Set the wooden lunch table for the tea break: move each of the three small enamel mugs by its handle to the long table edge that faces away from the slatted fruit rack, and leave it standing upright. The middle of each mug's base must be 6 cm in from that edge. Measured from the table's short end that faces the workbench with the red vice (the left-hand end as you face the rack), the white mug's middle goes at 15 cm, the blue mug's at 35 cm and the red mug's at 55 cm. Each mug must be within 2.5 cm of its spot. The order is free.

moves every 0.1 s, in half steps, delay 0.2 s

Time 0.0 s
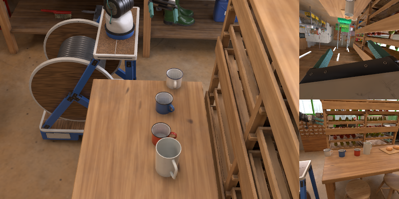C547 R523712572506527404593533516110

hold
R502504499501502497500
R501508497505504491500
R505518496509510481500
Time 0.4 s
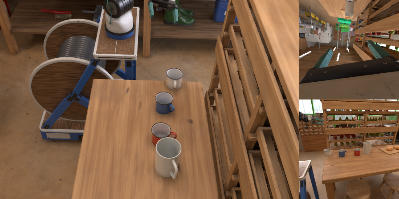C547 R523712572506527404593533516110

R508530492515516469500
R511542491520520461500
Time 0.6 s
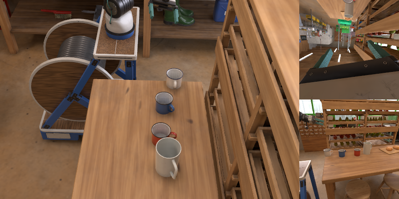C547 R523713572506529405595528514110

R511548491521526454500
R512550488522530451500
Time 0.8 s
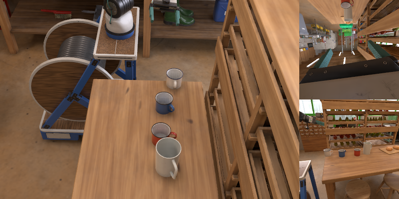C547 R524717571503535406599514509110

R512550488523532453500
R513550490521532454500
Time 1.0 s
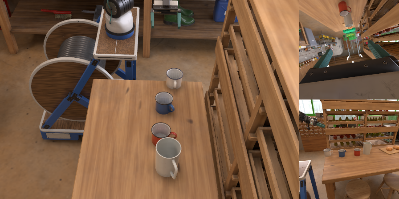C547 R526723570501542409600495498110

R514550492519534454500
R513548490517536455500
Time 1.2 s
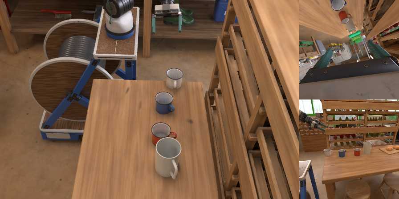C547 R527728568498550413596478485110

R513548490517538455500
R513548490517538455500
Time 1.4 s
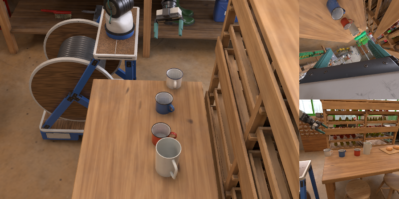C547 R529734567496557418588463470110

R514548492516540456500
R514546492515542459500
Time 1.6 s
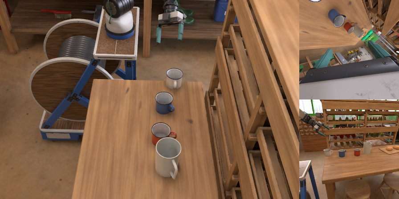C547 R530739566494563422575451455110

R513546490515542460500
R513546490515544460500
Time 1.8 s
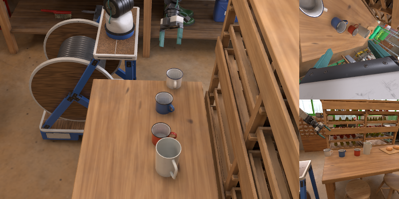C547 R532745565493568427557443441110

R514546492514546461500
R514546492512546462500
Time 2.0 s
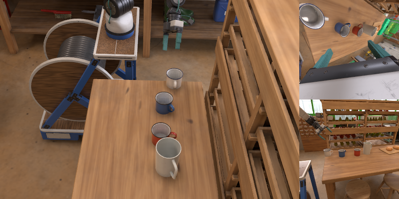C547 R533750564493573432537439430110

R514546492513546464500
R512546493513548464500
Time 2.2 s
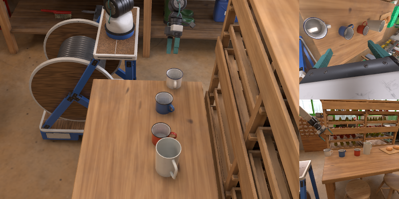C547 R535755563492578437514439422110

R511544491511548465500
R511544491512548467500
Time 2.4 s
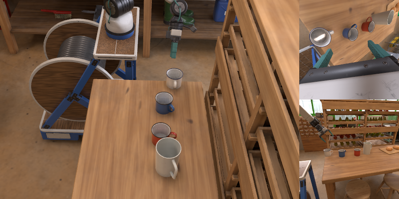C547 R536760562492582443491442419110

R514544492512550468500
R514544492510552469500
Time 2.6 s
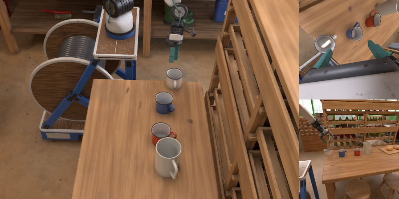C547 R537765561493585448468448420110

R514544492509552470500
R512544493509552472500
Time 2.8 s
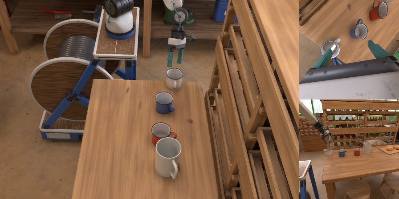C547 R539770560494588453447457427110

R510544493511552471500
R509542492509552472500
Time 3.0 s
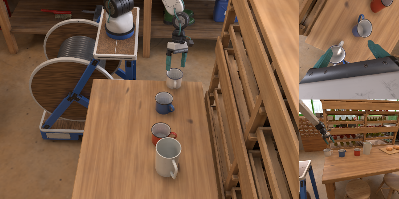C547 R541775559495590457429466438110

R510540493508550474500
R511536495508546479500
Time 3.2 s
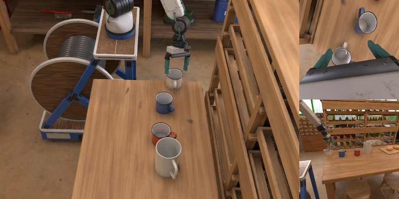C547 R542780558497592462414478453110

R507532495507540482500
R505526496506532484500
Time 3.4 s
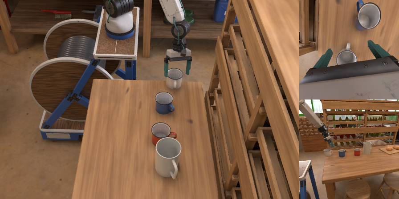C547 R543785558498594465405487470110

R503520497504526489500
R502514499503518492500
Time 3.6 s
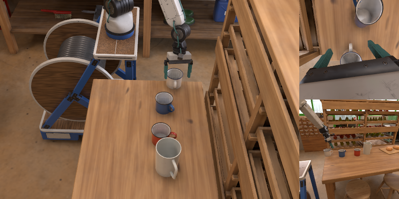C547 R544788557500595468401494484110

R502510499502512495500
hold
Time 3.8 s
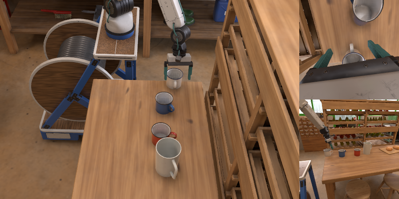C547 R544790557500595469400498493110

hold
R498500501500500500500
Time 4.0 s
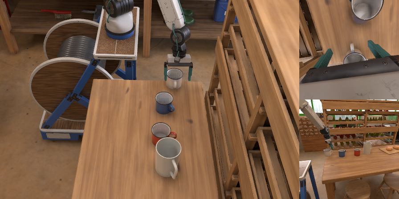C547 R544791556501595470400500497110

R496510500
R496522500500502500500
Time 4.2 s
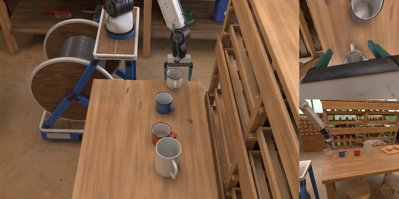C547 R544791556501595470400500497110

R493540499500506500500
R490552498500506500460
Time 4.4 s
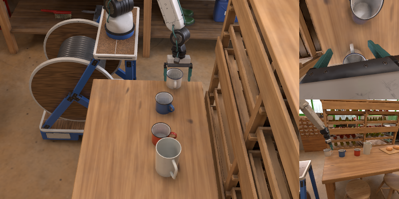C547 R544793556500595470400500498110

R491552495500504500460
R496542495500502500460
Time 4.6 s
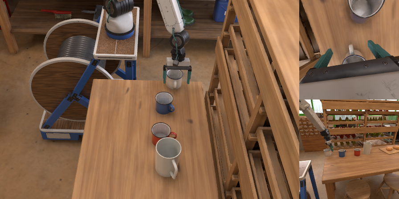C547 R543798556500595470400500500110

R498530496
R499518498
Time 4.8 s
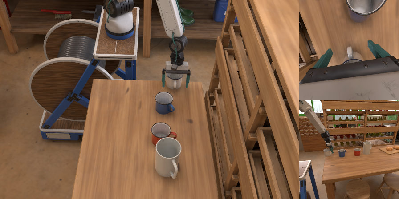C547 R542803556499595470400500501110

R500506500499500498460
R500502500500500500460
